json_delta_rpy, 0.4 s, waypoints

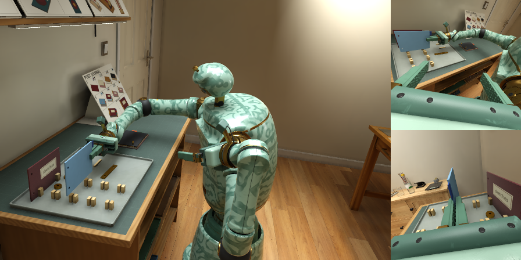R 629 89 117, 35 93 -4, 94 -35 0, 3. L 301 308 245, 46 -83 -32, -87 -49 1, 110. Base. Camera 519 1095 632, -23 -90 -37, -97 21 11

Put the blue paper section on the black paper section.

{"right": {"position": {"x": -43.6, "y": -136.5, "z": 24.7}, "rotation": {"roll": 18.0, "pitch": 17.4, "yaw": 4.9}, "grip": 0.00}, "left": {"position": {"x": 0.2, "y": 0.1, "z": -0.1}}, "base": {"forward": -0.1, "left": 0.0, "turn_left": 0.0}}
